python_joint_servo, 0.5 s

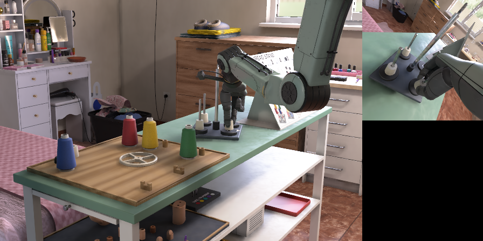R joints 29 6 97 -25 -75 42, 513 -313 62, 1 -1 -100, 34 -94 1, 18, tips 19 37 148, 31 73 150, 8 75 150, -14 52 67. Torso joints 752. Base. Camera -245 1083 464, 55 -80 -25, -82 -57 1
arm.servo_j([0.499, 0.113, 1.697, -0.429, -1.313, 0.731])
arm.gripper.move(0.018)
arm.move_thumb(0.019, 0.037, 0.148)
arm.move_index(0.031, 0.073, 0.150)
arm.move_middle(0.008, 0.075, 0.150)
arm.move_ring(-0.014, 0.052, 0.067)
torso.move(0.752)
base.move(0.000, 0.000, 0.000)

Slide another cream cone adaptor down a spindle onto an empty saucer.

arm.servo_j([0.499, 0.111, 1.688, -0.431, -1.300, 0.738])
arm.gripper.move(0.003)
arm.move_thumb(0.019, 0.045, 0.147)
arm.move_index(0.030, 0.068, 0.148)
arm.move_middle(0.007, 0.070, 0.148)
arm.move_ring(-0.013, 0.052, 0.067)
